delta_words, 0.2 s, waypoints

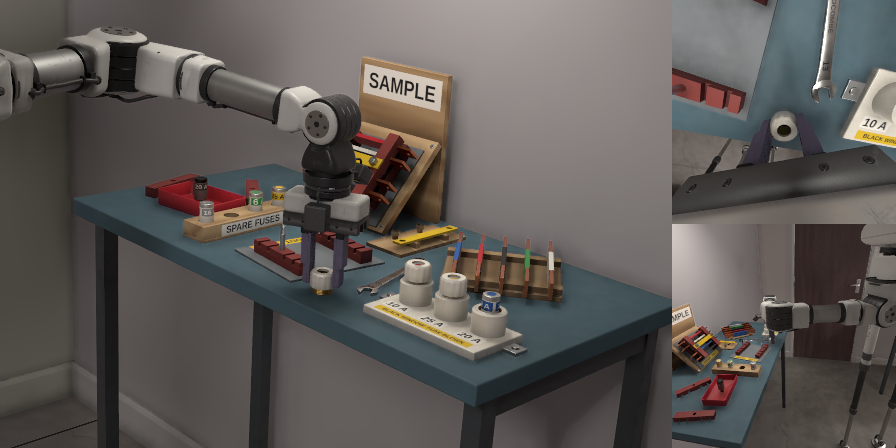R 12 549 1484, 0 100 -1, 93 -1 -36, 33. Camera 573, 2 30 95, 100 -5 0

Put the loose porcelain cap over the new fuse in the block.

R up 20 close 33
